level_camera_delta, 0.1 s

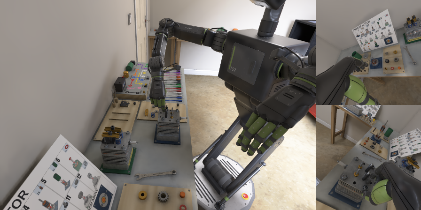R 40 521 742, 17 98 -2, -8 -1 -100, 8, tips 15 31 125, 15 63 125, 7 44 74, -10 40 66, -22 39 59. L 259 313 329, 0 100 0, 90 0 43, 96, tips 15 12 123, 21 -106 124, 4 -106 125, -13 -107 122, -28 -104 102. Base. Camera 652, 1 56 83, 100 -2 0

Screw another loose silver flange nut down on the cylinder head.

R500500500500500500498t500503500i500498500m500500500r500500500l500500500 L500500500 B500500500
